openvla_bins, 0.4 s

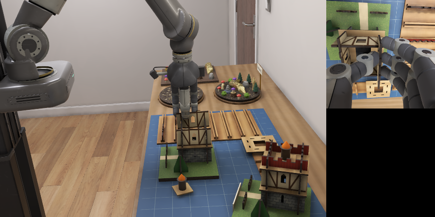R 72 9 1196, 7 89 45, 4 -46 89, 0, tips 0 -12 175, 30 9 178, 0 9 178, -30 9 177. Base. Camera 624, -8 -93 -37

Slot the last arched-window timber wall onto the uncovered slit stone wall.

129 142 133 128 128 128 0 128 128 128 128 128 128 128 128 128 128 128 128 128 128 128
